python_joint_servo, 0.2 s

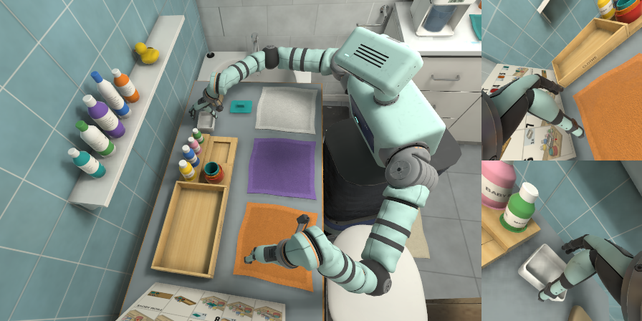R joints 84 58 -45 83 80 -98 81, 712 -259 851, 0 0 -100, 97 -22 0, 81, tips 12 -11 103, 18 89 104, 3 90 105. L joints 60 60 10 104 110 -136 65, 581 364 949, 0 0 -100, -99 16 0, 78, tips 12 7 104, 17 -82 106, 3 -85 105. Torso joints 99. Base. Camera 588 478 1693, 1 -50 -86, -98 18 -11
right.servo_j([1.470, 1.004, -0.782, 1.450, 1.394, -1.702, 1.421])
right.gripper.move(0.081)
right.move_thumb(0.012, -0.011, 0.103)
right.move_index(0.018, 0.089, 0.104)
right.move_middle(0.003, 0.090, 0.105)
left.servo_j([1.043, 1.046, 0.181, 1.811, 1.921, -2.366, 1.128])
left.gripper.move(0.078)
left.move_thumb(0.012, 0.007, 0.104)
left.move_index(0.017, -0.082, 0.106)
left.move_middle(0.003, -0.085, 0.105)
torso.move(0.099)
base.move(0.000, 0.000, 0.000)

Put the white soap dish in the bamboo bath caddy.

right.servo_j([1.448, 0.999, -0.785, 1.451, 1.368, -1.676, 1.416])
right.move_index(0.018, 0.088, 0.104)
left.move_thumb(0.012, 0.006, 0.105)
left.move_index(0.018, -0.086, 0.105)
left.move_middle(0.003, -0.086, 0.105)
